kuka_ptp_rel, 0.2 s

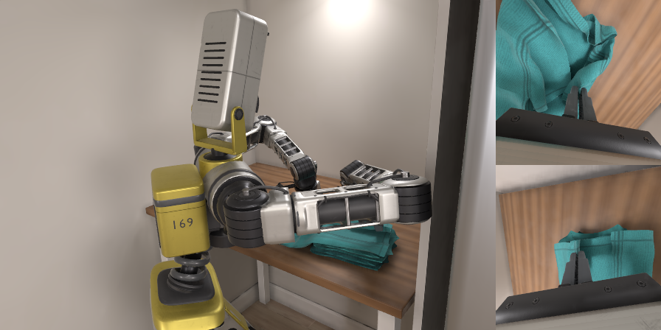R joints 93 15 -101 100 -117 70 -48, 486 31 879, 47 15 -87, -54 -73 -42, 2. L joints 94 47 -107 133 68 -92 45, 350 198 849, 23 25 -94, 64 69 34, 5. Torso joints 343. Base. Camera -104 -887 1424, 22 93 -31, 97 -25 -6

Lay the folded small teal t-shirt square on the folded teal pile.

R: PTP_REL {A1 -0.03, A2 0.13, A3 -0.09, A4 0.28, A5 -0.34, A6 -0.03, A7 0.31}
R: GRIP(2.0)
L: PTP_REL {A1 -0.19, A2 -0.19, A3 -0.08, A4 0.06, A5 -0.20, A6 0.00, A7 0.30}
L: GRIP(0.0)
